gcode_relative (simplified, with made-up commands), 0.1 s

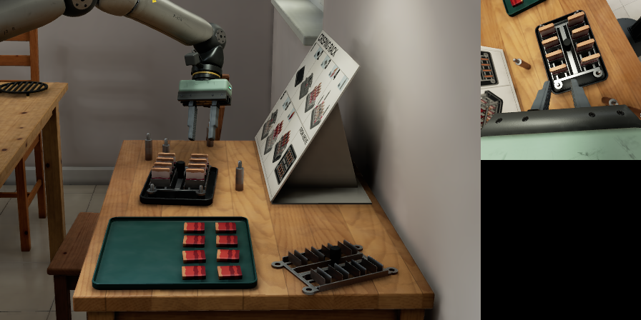R 610 258 92, -7 -53 -84, -95 29 -10, 35. Base. Camera 600 -1338 564, 6 95 -31, 100 -5 2

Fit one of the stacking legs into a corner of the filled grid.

G91 G1 X1.5 Y15.7 Z0.9 A2.7 B-1.9 C-2.5 S31.6
